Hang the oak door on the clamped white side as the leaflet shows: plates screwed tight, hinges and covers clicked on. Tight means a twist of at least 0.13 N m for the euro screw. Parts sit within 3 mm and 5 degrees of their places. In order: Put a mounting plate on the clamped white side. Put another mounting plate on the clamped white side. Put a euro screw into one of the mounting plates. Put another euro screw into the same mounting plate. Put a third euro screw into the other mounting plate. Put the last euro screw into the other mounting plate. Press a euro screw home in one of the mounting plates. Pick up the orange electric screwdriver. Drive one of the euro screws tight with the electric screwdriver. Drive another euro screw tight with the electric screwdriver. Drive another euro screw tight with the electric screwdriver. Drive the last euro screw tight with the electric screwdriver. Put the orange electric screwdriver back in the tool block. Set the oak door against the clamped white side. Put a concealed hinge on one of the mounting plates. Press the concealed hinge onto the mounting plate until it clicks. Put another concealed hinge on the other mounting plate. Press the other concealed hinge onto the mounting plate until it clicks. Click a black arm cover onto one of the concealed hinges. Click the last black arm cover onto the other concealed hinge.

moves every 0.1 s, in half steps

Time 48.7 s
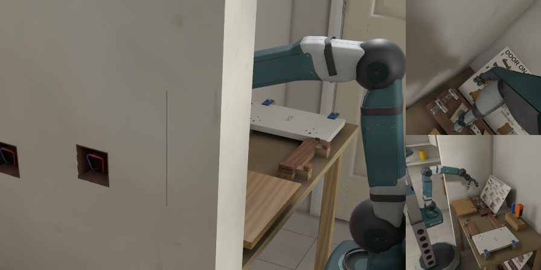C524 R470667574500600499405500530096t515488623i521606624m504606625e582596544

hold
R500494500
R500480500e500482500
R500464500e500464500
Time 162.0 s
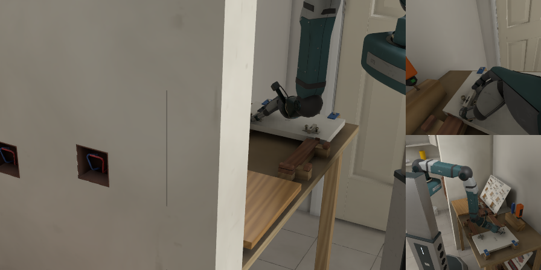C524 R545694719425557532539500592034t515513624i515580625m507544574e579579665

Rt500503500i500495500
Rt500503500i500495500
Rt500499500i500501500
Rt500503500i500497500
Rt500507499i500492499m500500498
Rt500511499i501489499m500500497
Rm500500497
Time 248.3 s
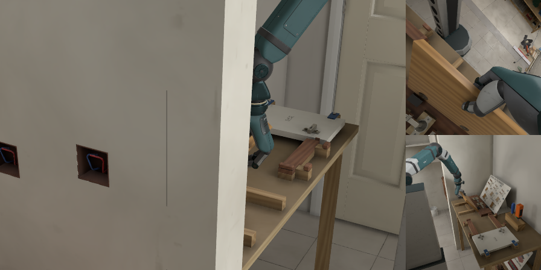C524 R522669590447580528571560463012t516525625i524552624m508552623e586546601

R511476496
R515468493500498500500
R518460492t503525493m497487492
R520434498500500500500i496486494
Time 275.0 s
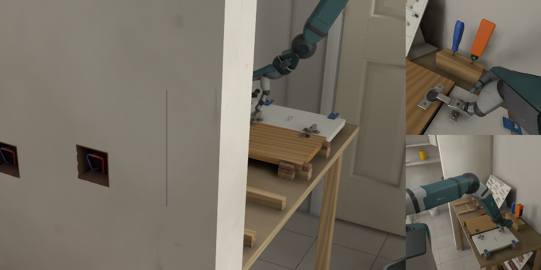C524 R540689725480594472416498553015t515525624i516568626m506543574e625568719

R501516502
R501508502
Rt499501500
hold
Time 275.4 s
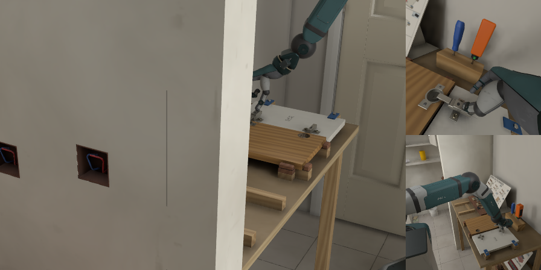C524 R540688724480594472415498553015t515526624i516568626m506543574e625567719

R501508502
hold
R499504503
R499494503
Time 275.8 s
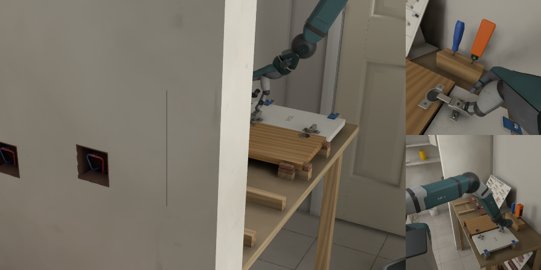C524 R540688724480594472415498553015t515526624i516568626m506543574e625568719

R502480499
R511468488502496499500
R525466473503492497500t500499500
R533474460503490495500
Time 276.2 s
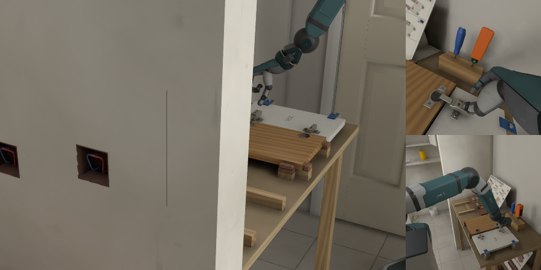C524 R543683722481594473414498551014t515527624i516568626m506543574e625561718

R534486455502490493500
R522496470
hold
R501500496500498500500
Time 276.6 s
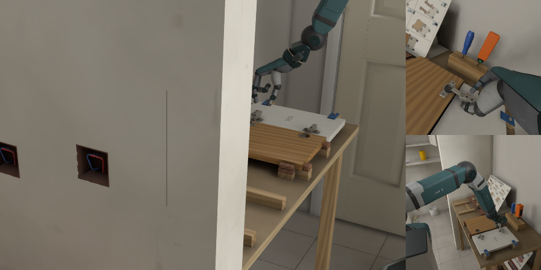C524 R548681716485595473412500547015t515526624i516568626m506543574e626556716

hold
hold
hold
hold
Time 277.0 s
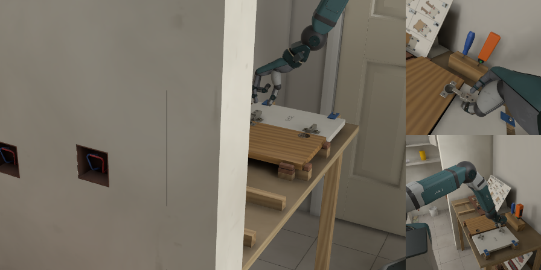C524 R548681716485595473412499547015t515526624i516568626m506543574e626556715

B502500500
B507500500
B515500500
B524500500
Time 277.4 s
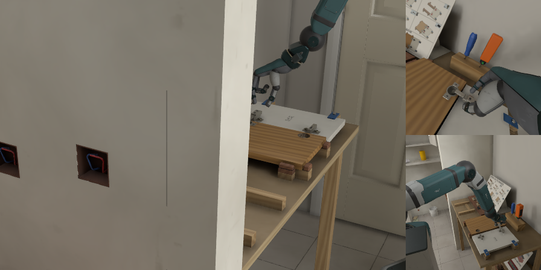C524 R546681713485595473412499547015t515526624i516568626m506543574e624556713

B533500500
B540500500
B547500500
B553500500
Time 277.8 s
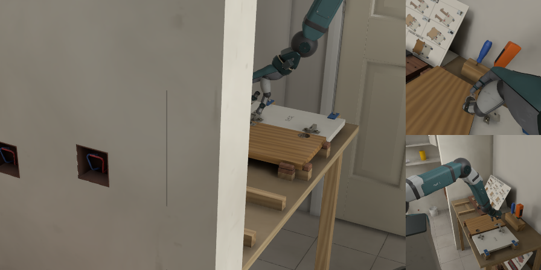C524 R537681697485595473412499547015t515526624i516568626m506543574e616556699

B558500500
B563500499
B567500499
B570500500
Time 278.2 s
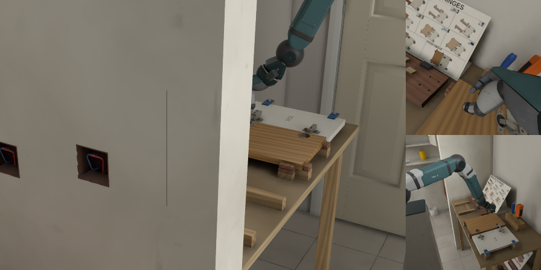C524 R524681673485595473412499547015t515526624i516568626m506543574e604556676

B572500500
B572500500
B572500500
B571500500
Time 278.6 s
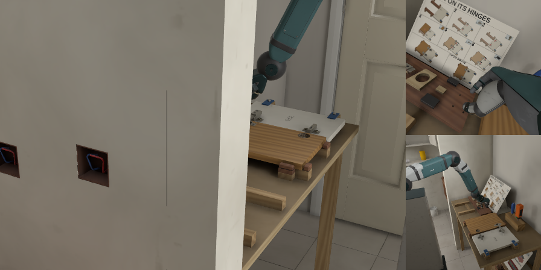C524 R509681646485595473412499547015t515526624i516568626m506543574e589556649

B569500499
B566500499
B562500500
B558500500
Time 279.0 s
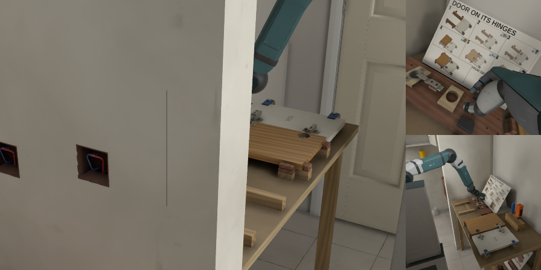C524 R495681622485595473412499547015t515526624i516568626m506543574e575556624

B551500500
B545500500
B538500500
B531500500
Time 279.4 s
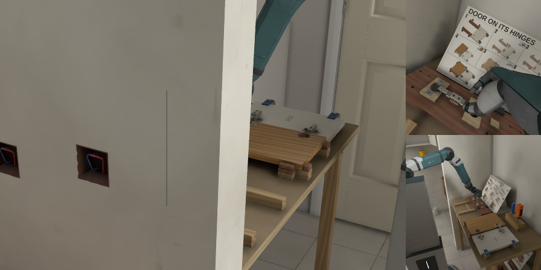C524 R486681607485595473412499547015t515526624i516568626m506543574e565556607

B522500500
B514500500
hold
hold
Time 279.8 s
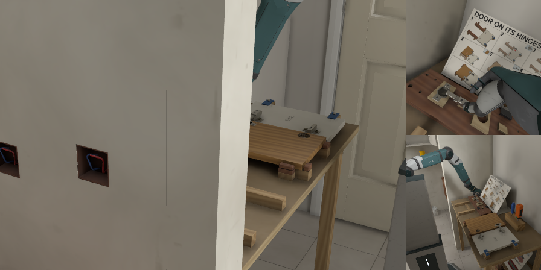C524 R484681602485595473412499547015t515526624i516568626m506543574e562556601

hold
B500500500
hold
hold
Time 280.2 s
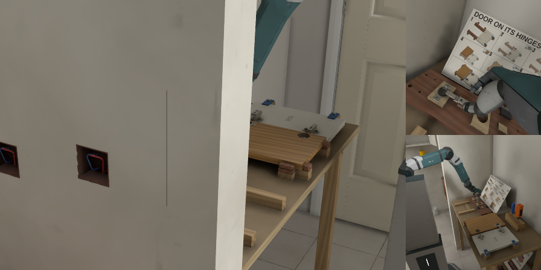C524 R484681602485595473412499547015t515526624i516568626m506543574e562556601

hold
hold
R490524495498502501500
R482546489496502501500
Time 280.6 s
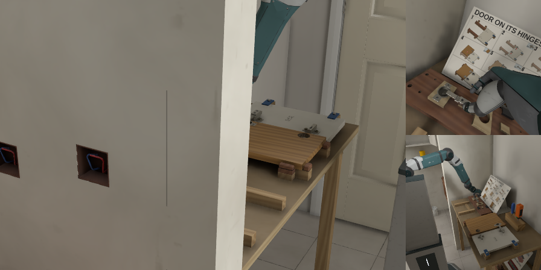C524 R483685602485595472412500547015t515526624i516568626m506543574e562558601

R482548489
R489538491498500501500
R495528491
R496522493
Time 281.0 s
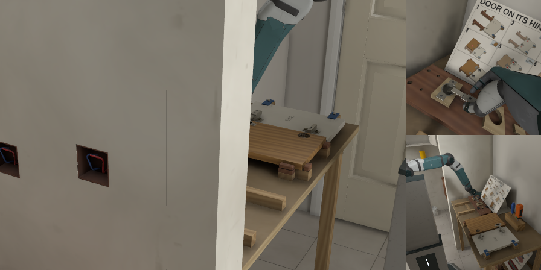C524 R480692599485595471412500547015t515526624i516568626m506543574e560567600

R496514495
R499510498
R500504500
hold
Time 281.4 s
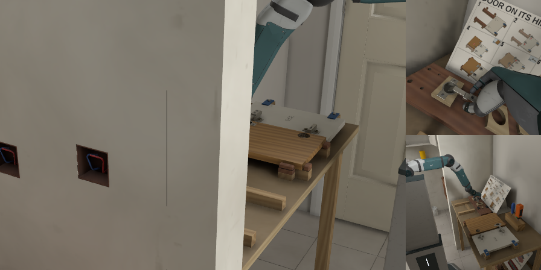C524 R480694599485594471412500547015t515526624i516568626m506543574e560570600

hold
Rt501505500i500494500
hold
Ri500494500
Rt500504500i500494500
